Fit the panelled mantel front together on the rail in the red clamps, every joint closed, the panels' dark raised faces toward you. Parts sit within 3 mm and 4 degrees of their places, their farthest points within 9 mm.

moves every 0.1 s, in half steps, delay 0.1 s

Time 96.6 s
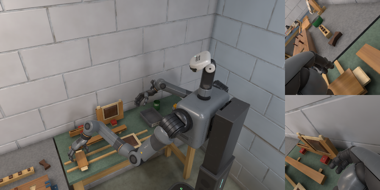C535 R497749575463550422426536557062t517507624i527586624m506586625r484586621e617740573 L400777483504600492590500544094t516508623i529398625m506398625r482398621e496744449

hold
hold
hold
L500498500
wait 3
L500510500t500494500i500504500m500505500r500504500
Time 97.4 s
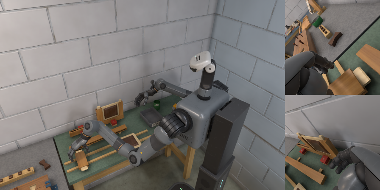C535 R497749575463550422426536557062t517507624i527586624m506586625r484586621e617740573 L400776483504600492590500544094t516508623i529398625m506398625r482398621e496744449

L501520498
L501526498t500495500i500503499m500505500r500504500
L501526498t500496500i500503500m500505500r500504500
L501526498t500495500i500504500m500505500r500504500
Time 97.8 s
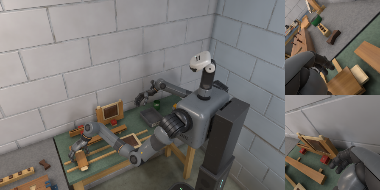C535 R497749575463550422426536558062t517507624i527586624m506586625r484586621e617740573 L400781483504600492590500544082t517502624i528403625m506404625r483402621e496744449

L501526498t500495500i500505500m500505500r500504500
L501522498t500495500i500504500m500505500r500504500
L501518498t500495500i500504500m500505500r500504500
Lt500495500i500505500m500505500r500504500
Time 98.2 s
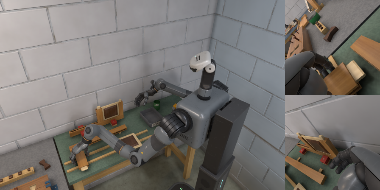C535 R497749575463550422426536558062t517507624i527586624m506586625r484586621e617740573 L400786483504600492590500544070t517496624i528408625m506410625r483408621e497745449

Lt500495500m500505500r500504500
Lt500496500i500505500m500505500r500504500
L502504501t500496500i499505500m500505500r500504500
Lt500501500i499506500m500505500r500505500
